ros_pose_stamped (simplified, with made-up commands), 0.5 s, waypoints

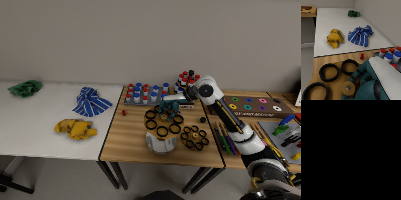R 418 -224 201, -28 42 -86, 83 56 0, 14, tips 15 26 124, 16 65 125, 6 45 63, -10 43 55, -22 42 51. Base. Head -20 39. Camera 99 -33 642, 69 -26 -68, -34 -94 2
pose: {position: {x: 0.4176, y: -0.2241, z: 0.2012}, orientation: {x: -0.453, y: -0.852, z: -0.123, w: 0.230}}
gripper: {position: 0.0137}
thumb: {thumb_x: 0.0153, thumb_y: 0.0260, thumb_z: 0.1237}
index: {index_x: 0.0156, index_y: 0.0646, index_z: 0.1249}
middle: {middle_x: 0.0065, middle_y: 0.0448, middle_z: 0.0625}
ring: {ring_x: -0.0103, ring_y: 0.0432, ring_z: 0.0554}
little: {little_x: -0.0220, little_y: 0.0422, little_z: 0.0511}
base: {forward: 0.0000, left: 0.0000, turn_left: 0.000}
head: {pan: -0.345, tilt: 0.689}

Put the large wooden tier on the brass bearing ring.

pose: {position: {x: 0.4181, y: -0.2238, z: 0.0930}, orientation: {x: -0.405, y: -0.877, z: -0.108, w: 0.234}}
gripper: {position: 0.0000}
thumb: {thumb_x: 0.0160, thumb_y: 0.0326, thumb_z: 0.1223}
index: {index_x: 0.0165, index_y: 0.0582, index_z: 0.1235}
middle: {middle_x: 0.0065, middle_y: 0.0448, middle_z: 0.0624}
ring: {ring_x: -0.0105, ring_y: 0.0435, ring_z: 0.0552}
little: {little_x: -0.0215, little_y: 0.0419, little_z: 0.0514}
base: {forward: 0.0000, left: 0.0001, turn_left: 0.000}
